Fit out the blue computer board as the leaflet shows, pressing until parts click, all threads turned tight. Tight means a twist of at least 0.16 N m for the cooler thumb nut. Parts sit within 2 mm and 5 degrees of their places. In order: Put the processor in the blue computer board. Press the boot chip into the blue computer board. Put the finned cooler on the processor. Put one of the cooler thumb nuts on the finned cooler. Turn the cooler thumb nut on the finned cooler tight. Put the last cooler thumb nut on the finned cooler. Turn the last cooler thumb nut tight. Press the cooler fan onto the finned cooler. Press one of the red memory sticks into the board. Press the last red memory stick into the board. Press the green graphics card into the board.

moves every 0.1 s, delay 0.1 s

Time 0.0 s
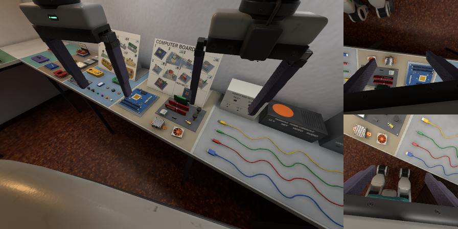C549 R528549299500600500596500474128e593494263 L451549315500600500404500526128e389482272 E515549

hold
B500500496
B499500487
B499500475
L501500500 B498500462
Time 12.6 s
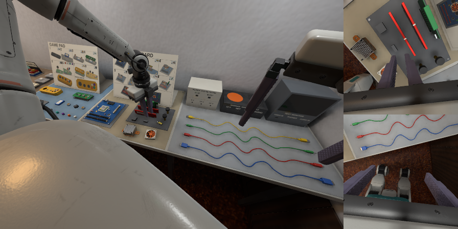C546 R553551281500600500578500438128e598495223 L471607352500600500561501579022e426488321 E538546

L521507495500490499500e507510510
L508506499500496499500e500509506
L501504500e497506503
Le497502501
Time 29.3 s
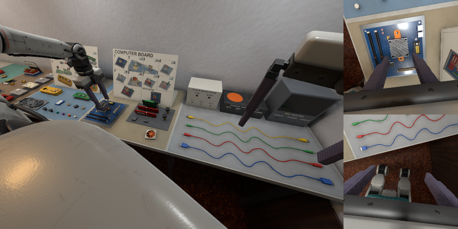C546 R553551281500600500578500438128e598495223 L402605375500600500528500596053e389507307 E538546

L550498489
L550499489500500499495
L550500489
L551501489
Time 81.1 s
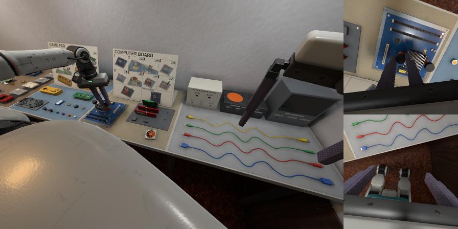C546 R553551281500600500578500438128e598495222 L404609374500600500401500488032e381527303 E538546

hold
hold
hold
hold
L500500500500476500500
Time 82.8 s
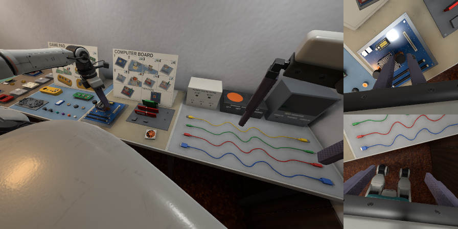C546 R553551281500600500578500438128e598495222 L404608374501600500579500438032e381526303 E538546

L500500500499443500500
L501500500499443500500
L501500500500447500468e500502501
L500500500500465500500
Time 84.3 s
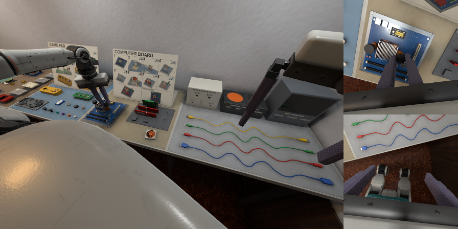C546 R553551281500600500578500438128e598495222 L404608374500600500600500509023e381526304 E538546

L500500500500554500500
L500500500500554500500
L500500500500554500500e500503501
L501500500500554500500
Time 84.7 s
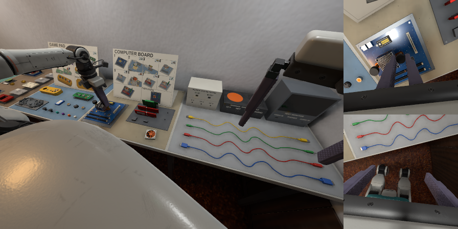C546 R553551281500600500578500438128e598495222 L404608374501600500576500435023e381526304 E538546

L501500500501554500500
L501500500501554500500
L501500500501554500500
L501500500500555500500
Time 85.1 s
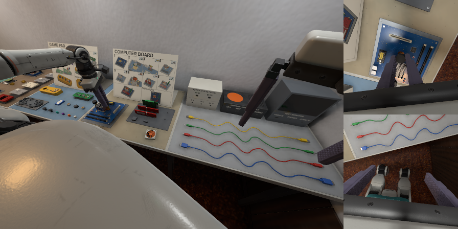C546 R553551281500600500578500438128e598495222 L404608374501600500506500400023e381527303 E538546

L501500499500555500500
L500500500501555500500e499504500
L499500500501555500500
L500500500501551500500
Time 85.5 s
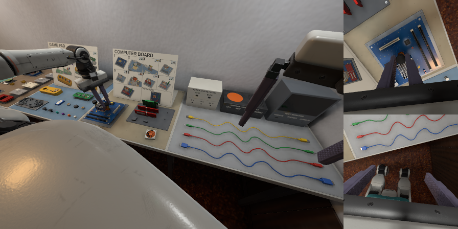C546 R553551281500600500578500438128e598495222 L404609374501600500432501427023e381527303 E538546

L500500500500532501500
L500500500500513501500
hold
hold
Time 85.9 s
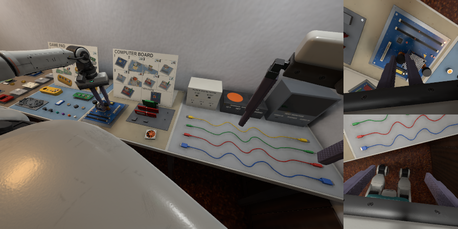C546 R553551281500600500578500438128e598495223 L404609374500600500406500466023e381527303 E538546

L500499500500501500510
L500499500500501500509
hold
hold
hold
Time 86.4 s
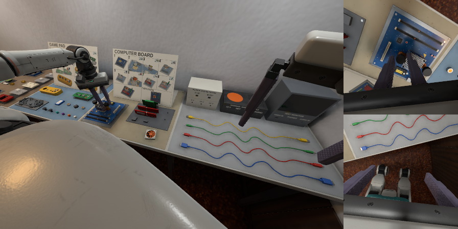C546 R553551281500600500578500438128e598495222 L404608374500600500406500467032e381527303 E538546

hold
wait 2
L504489497500498500503
L511480493500494500513
L526482484500487500500
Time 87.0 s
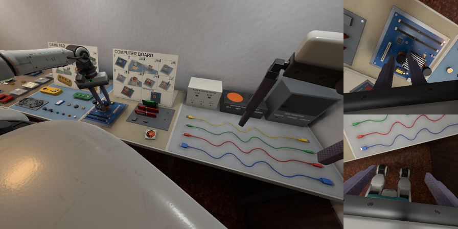C546 R553551281500600500578500438128e598495222 L404607373500600500406500466032e381527303 E538546

L540490475500482500519
L547496470500479500500
L550499468499477500510
L551500468499477499500
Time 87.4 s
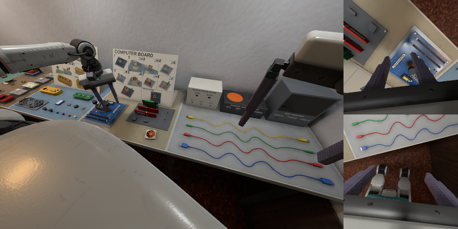C546 R553551281500600500578500438128e598495223 L420601364500600501417500444055e379525300 E538546

L551501468499477499500
L551501468499477499500
L552501468499477499500
L551501468499477499500
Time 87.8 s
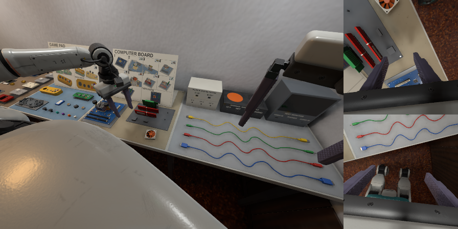C546 R553551281500600500578500438128e598495223 L442601350500600501441500419065e382527305 E538546

L550504469500477500503
L547513470500477500500
L541522474499478499500
L527527483499482499500e517518516
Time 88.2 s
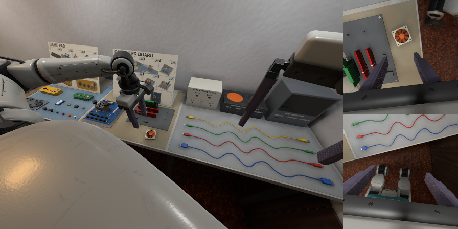C546 R553551281500600500578500438128e598495223 L463604336499600501471501404068e391537317 E538546

L514528491500487499500e510509508
L505520497500492499500
L501511499
hold
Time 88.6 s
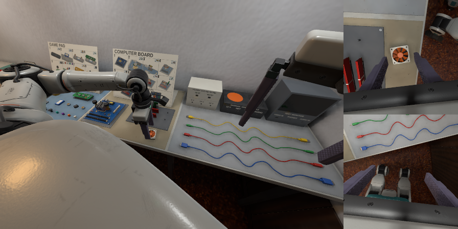C546 R553551281500600500579500438128e598495222 L471614331500600500492500400068e397543321 E538546

hold
hold
hold
L501508501
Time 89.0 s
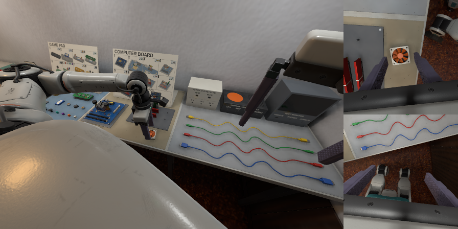C546 R553551281500600500578500438128e598495222 L471615331500600500492500400068e396543321 E538546

L501515501
L501516500
L501513500
L500507500
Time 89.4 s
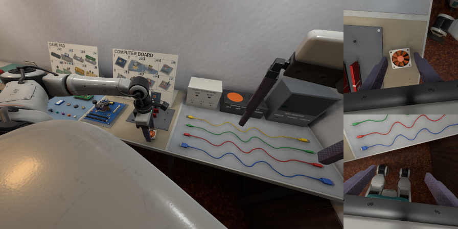C546 R553551281500600500578500438128e598495222 L471621331500600500492500400068e397544322 E538546

hold
L500500500
L500500500500500500460
L500500500500500500460
L500500500500500500460
hold
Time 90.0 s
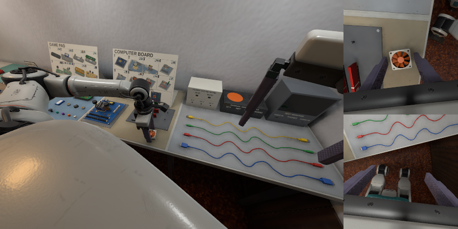C546 R553551281500600500578500438128e598495222 L471622331500600500492500400068e397545322 E538546

L500500500500500500460
L500500500500500500490
L500500500500500500490
L500500500500500500490
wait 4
L500487500
L498472501500501500500
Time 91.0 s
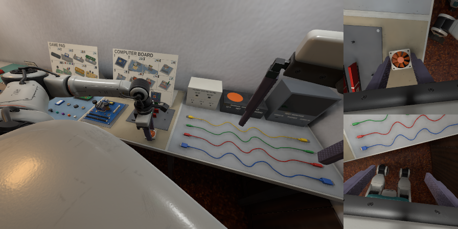C546 R553551281500600500578500438128e598495222 L471622331500600500492500400049e397545322 E538546

L492462505500502500500
L483460510500502501500
L472466516500503501500
L464476521500503500500
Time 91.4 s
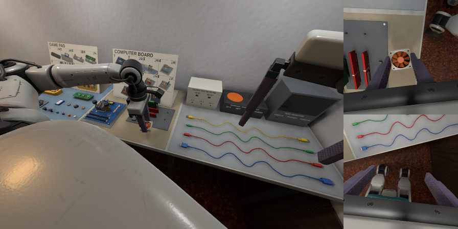C546 R553551281500600500578500438128e598495222 L466605334500600500489500401049e394539319 E538546

L459487524500503500500
L457494526500503500500
L456498526500503500500
L455500526500503501500
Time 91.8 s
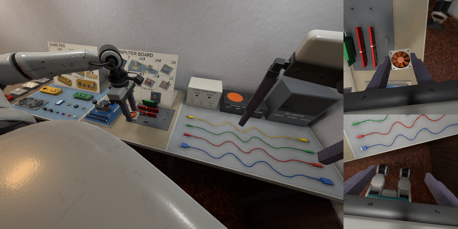C546 R553551281500600500578500438128e598495222 L448600345501600500485500401049e384530308 E538546

L455500526500503501500
L456500526501503501500
L456500526501503500500
L456500526501504500500e497498494
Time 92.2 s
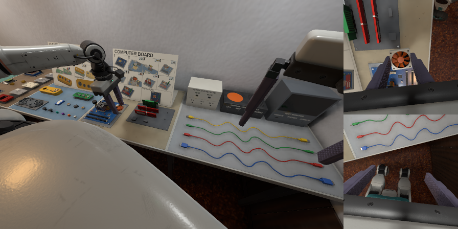C546 R553551281500600500578500438128e598495222 L429600356500600500480500402049e380525301 E538546

L456500526500504501500e499502499
L456500526500503501500e500503501
L456501525501503501500
L458502525501503501500
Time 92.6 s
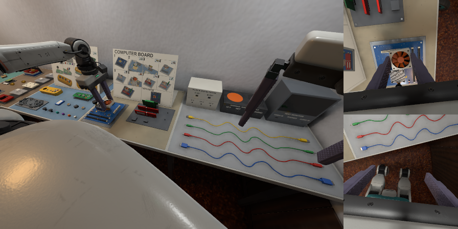C546 R553551281500600500578500438128e598495222 L409601368501600499475500403049e379525300 E538546

L464504522501503501500
L472507517
L484507510
L494506504
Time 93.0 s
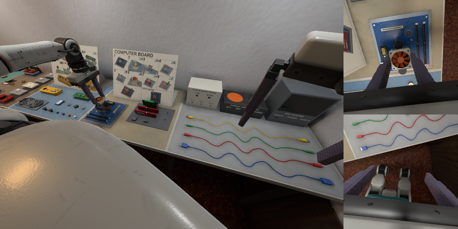C546 R553551281500600500578500438128e598495222 L395603376500600500472500404049e381527303 E538546

L499504501
hold
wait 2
L500501500
L499503499500501500500
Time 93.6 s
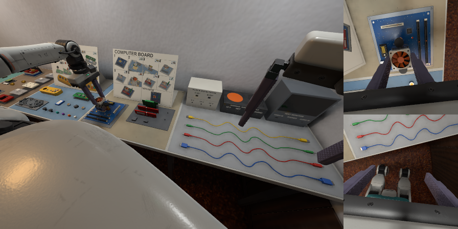C546 R553551281500600500578500438128e598495222 L394604377500600501472500404049e381527303 E538546

L499504499
L499505500
L500505500
L500505500499500499500
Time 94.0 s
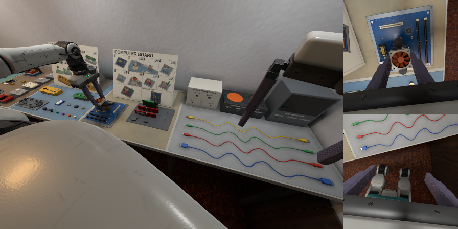C546 R553551281500600500578500438128e598495223 L394606377500600501471501404049e381527303 E538546

L500505500
L500506500
L501506500
L501505500
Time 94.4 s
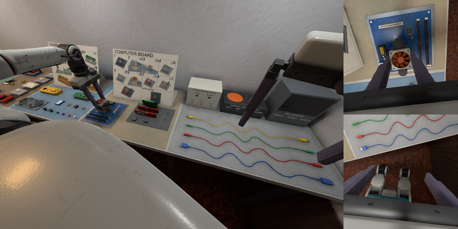C546 R553551281500600500579500438128e598495222 L394608377501600500471500404049e381528304 E538546

L500505499
L500506500
L500505500
L500508500
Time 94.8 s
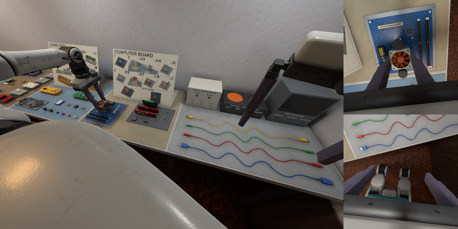C546 R553551281500600500578500438128e598495223 L394610377501600500471500404049e381528304 E538546

L500510500
L500512500
L500514500
L500517500499501500500
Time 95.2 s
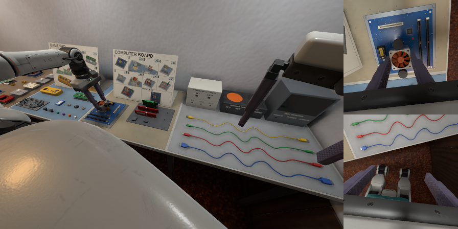C546 R552551281500600500578500438128e598495223 L394610378501600501472501404049e381528305 E538546

L500518500
L500520500
L500523500
L500525500
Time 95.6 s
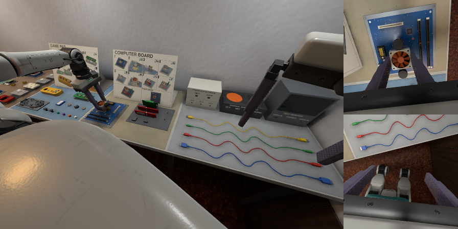C546 R552551281500600501578500438128e598495224 L394610378501600500472500404049e381528306 E538546

L499504503499500500500
hold
hold
hold
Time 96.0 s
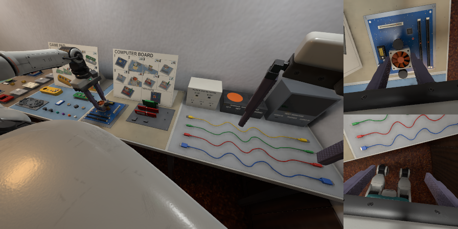C546 R553551281500600500579500438128e598495223 L394610377501600500472500404049e382528305 E538547

hold
hold
L499503502500500500510
L499502501
hold
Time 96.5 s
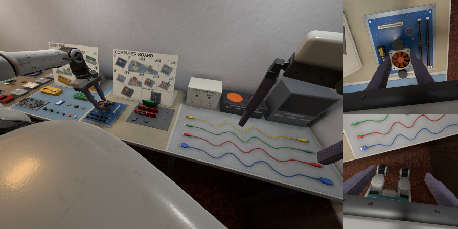C546 R553551281500600500578500438128e598495223 L394610377501600500472500404049e381528305 E538546

hold
hold
hold
hold
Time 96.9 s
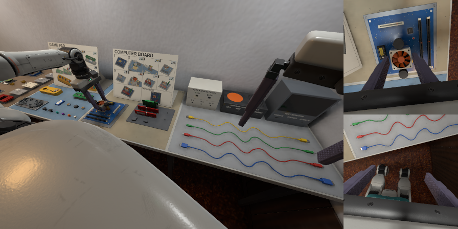C546 R553551281500600500578500438128e598495222 L394611377501600500472500404059e382528305 E538546

R500501500
L500500500
hold
R500500500
L501498500500500500496
L504487499
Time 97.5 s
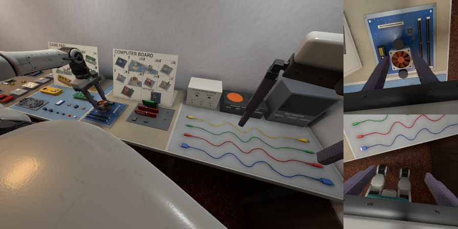C546 R553551281500600500578500438128e598495223 L394611377501600500472500404059e382528305 E538546

L511476498500500500483
L527478495
L544486492500500500487
L552493490
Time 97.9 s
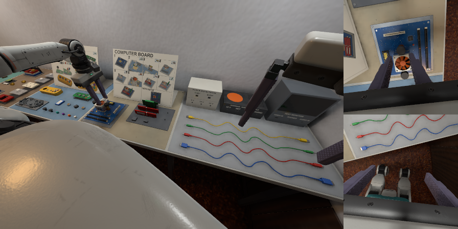C546 R553551281500600500578500438128e598495223 L403602376501600500472500404032e381527304 E538546

L554498490499500500490
L554500490
L554501490
L554500490
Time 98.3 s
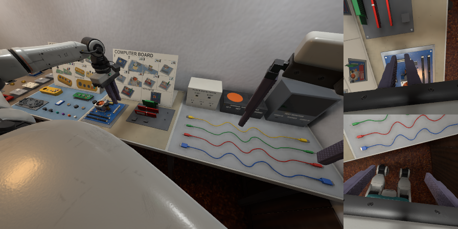C546 R553551281500600500578500438128e598495223 L426601371500600500472500404019e384530308 E538546

L554500490
L554503490
L551507490
L541514492
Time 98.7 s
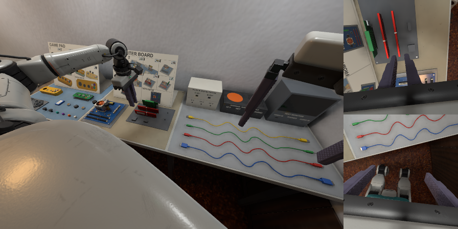C546 R553551281500600500578500438128e598495223 L449602366500600500472500404019e391537317 E538546

L528519495
L514517497500500500500e506504505
L504511499
L501504500
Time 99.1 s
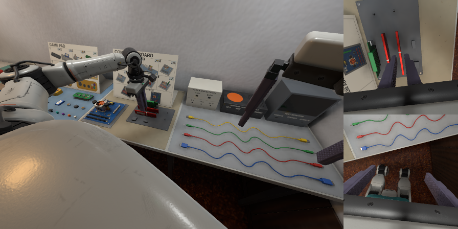C546 R553551281500600500579500438128e598495222 L460609364500600500472500404019e398543322 E538546

hold
hold
L500510501
L500520501
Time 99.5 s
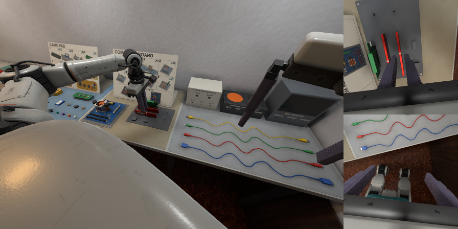C546 R553551281500600500578500438128e598495223 L460610364500600500472500404019e398542322 E538546

L500523501
L500519501
L500511500
hold
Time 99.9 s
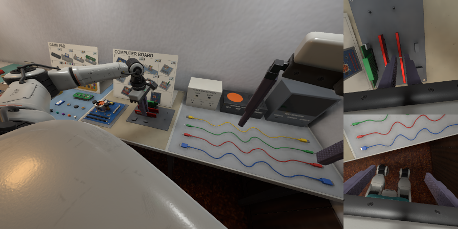C546 R553551281500600500578500438128e598495223 L460619364500600499472499404019e398544323 E538546

hold
L500500500501500500480
hold
L499500500500500500500
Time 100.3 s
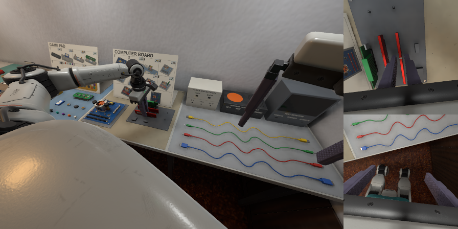C546 R553551281500600500578500438128e598495223 L460619364500600500472500404019e398544322 E538546

hold
hold
hold
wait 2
L500486500
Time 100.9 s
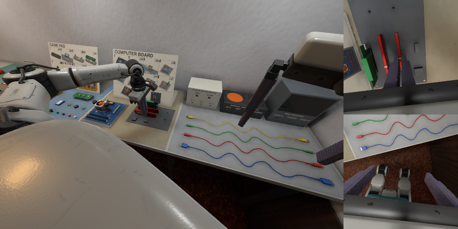C546 R553551281500600500578500438128e598495223 L460619364500600500472500404005e398544322 E538546

L497472500
L486464499
L474465499
L462475498
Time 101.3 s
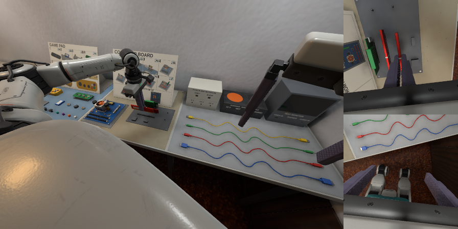C546 R553551281500600500578500438128e598495223 L456607364500600501472501404005e396541321 E538546

L453487497
L449495497
L448499497
L448500497
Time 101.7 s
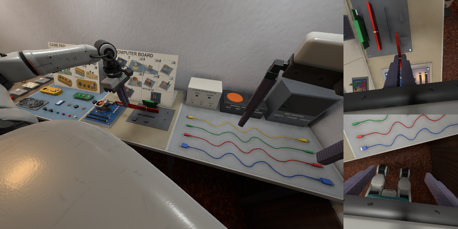C546 R553551281500600500578500438128e598495223 L435602363500600500471500404005e385531310 E538546

L449500498e486484474
L448500497
L448501498
L450507497
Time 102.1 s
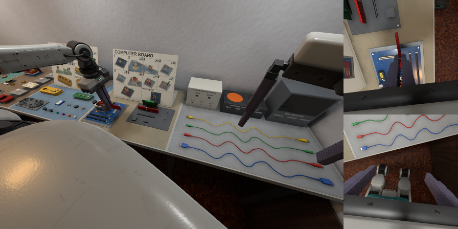C546 R553551281500600500578500438128e598495222 L412602362501600500472500404005e378523298 E538546

L454514497
L466521498
L481524499
L492519500
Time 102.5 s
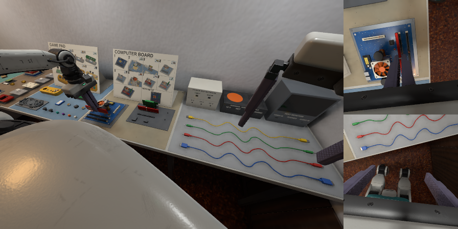C546 R553551281500600500578500438128e598495223 L395609362501600500472500404005e376520292 E538546

L498510500
L500504500
hold
hold
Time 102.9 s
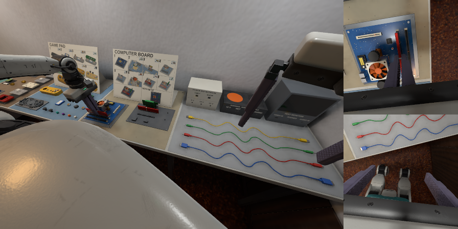C546 R553551281500600500578500438128e598495223 L394613362500600500472500404005e377520293 E538546

hold
L501501500
L501503499
L500505499
L500505499
L500505499
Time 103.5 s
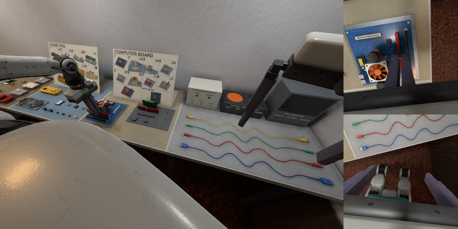C546 R553551281500600500578500438128e598495223 L394615361500600500472500404005e377520293 E538546

L500505500
L500505500
L500505500
L500507500
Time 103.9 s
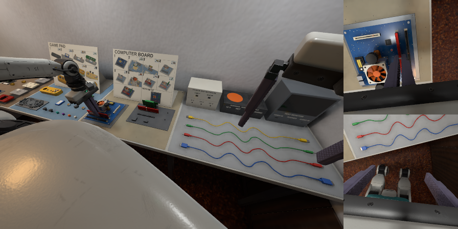C546 R553551281500600500578500438128e598495223 L394616361500600500472500404005e377521294 E538546

L500509500
L500512500500500500500
L500513500
L500515500
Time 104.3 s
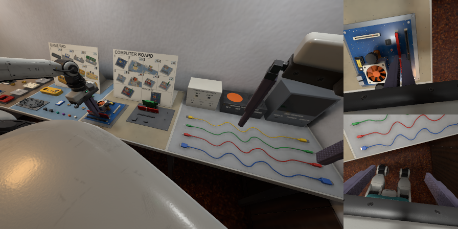C546 R552551281500600500578500438128e598496223 L394617362500600500472500404005e377521295 E538546

L500518500
L501520500
L500522500
L499503502
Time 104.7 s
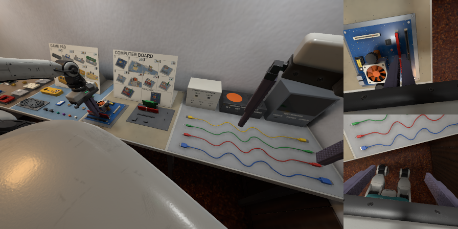C546 R552551281500600501578500438128e598496224 L393617362500600501472501404005e376521295 E538546

hold
hold
hold
hold
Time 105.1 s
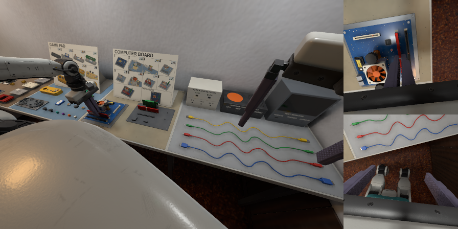C546 R553551281500600500578500438128e598495223 L394616362500600500472500404005e377521294 E538546

hold
L499502502501500500510
L499502502501500500508
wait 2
L500500500
